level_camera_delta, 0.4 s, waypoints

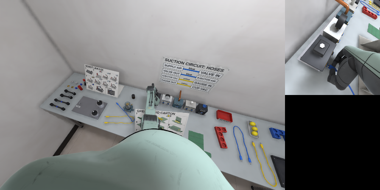R 95 941 576, -39 89 25, 84 46 -30, 0, tips 23 43 128, 24 69 130, 8 54 75, -14 51 67. Base. Head 20 55. Camera 991, 0 82 58, 100 0 0

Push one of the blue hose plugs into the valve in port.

R504500510500501500501t504520489i505479484m500500501r500500500 B500500500
